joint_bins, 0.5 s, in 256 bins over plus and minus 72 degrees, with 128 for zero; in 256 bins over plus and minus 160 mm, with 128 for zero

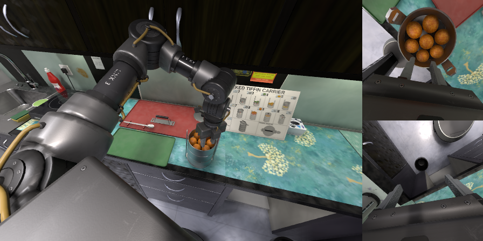R joints -5 132 -6 120 -57 30 128, 355 -523 327, 0 0 -100, 0 100 0, 110. L joints 109 18 -114 111 -67 11 56, 478 135 189, 0 0 -100, 81 -59 0, 39. Torso joints 804. Base. Head 33 44. Camera 119 44 664, 61 39 -69, 54 -84 0

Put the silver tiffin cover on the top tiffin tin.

128 128 128 128 128 128 128 255 129 128 128 128 127 129 127 91 128 128 128 128 128 128
